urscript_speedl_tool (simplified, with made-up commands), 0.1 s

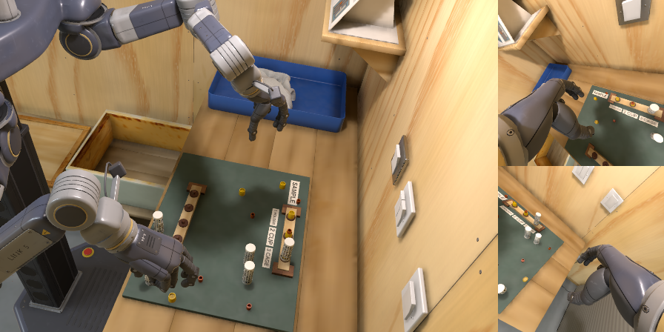R -88 700 406, 0 100 0, 100 0 -7, 68, tips 15 5 124, 24 86 125, 6 89 125, -10 40 66, -21 39 60. L 106 663 783, -1 100 -9, -76 -6 -65, 68, tips 15 -5 124, 24 -86 125, 6 -89 125, -10 -40 67, -22 -39 60. Base. Camera 996, 7 71 70, 100 -10 0

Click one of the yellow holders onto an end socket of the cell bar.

right: speedl(in_tool([0.117, -0.005, 0.181, 0.00, 0.01, -0.55]), a=5)
right: rq_move(134)
right: set_thumb([0.000, 0.032, 0.000])
right: set_index([0.000, -0.025, 0.003])
right: set_middle([0.010, -0.039, 0.000])
right: set_ring([0.000, 0.000, 0.000])
right: set_little([0.000, 0.000, 0.000])
left: speedl(in_tool([0.000, 0.000, 0.000, 0.00, 0.00, 0.00]), a=5)
left: rq_move(134)
left: set_thumb([0.000, -0.032, 0.000])
left: set_index([0.000, 0.024, 0.003])
left: set_middle([0.000, 0.039, 0.000])
left: set_ring([0.000, 0.000, 0.000])
left: set_little([0.000, 0.000, 0.000])
set_base([0.000, 0.000, 0.00])
